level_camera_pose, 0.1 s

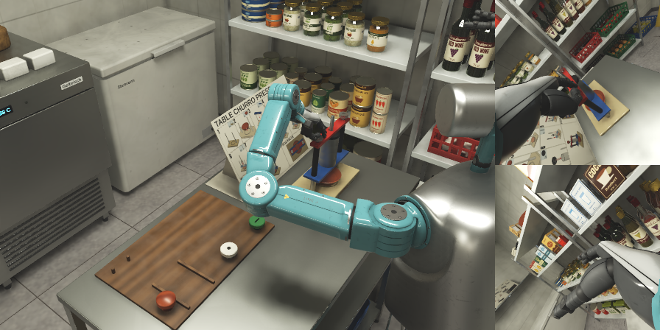R 651 444 1319, -81 -3 58, 58 2 81, 96, tips 15 -12 123, 21 106 124, 4 106 125. L 174 758 1147, 0 100 0, -66 0 -75, 0, tips 33 -78 95, 32 -117 118, 6 -41 64. Base. Camera 991, 0 59 81, 100 0 0
R663611580419497558558502581096t500500500i500500500m500500500 L543690537500600500434500425000t500500500i500500500m500500500 B500500500

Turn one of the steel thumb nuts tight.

L543690535500600500434500425000i498506502m500500501
